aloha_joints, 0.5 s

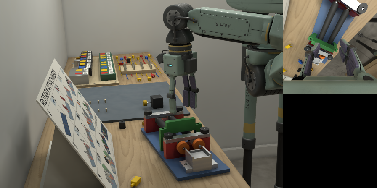R joints -60 114 63 122 55 98 19, 561 -61 133, 0 1 -100, -100 -1 0, 58. Torso joints 591. Base. Camera 1323 672 483, -62 -73 -29, -76 65 -5
[-1.040, 1.993, 1.103, 2.132, 0.967, 1.711, 0.325, 0.48, 0.591, 0.000, 0.000, 0.000]

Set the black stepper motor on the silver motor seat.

[-0.723, 1.983, 1.077, 2.213, 0.948, 1.676, -0.445, 0.48, 0.591, 0.000, 0.000, 0.000]
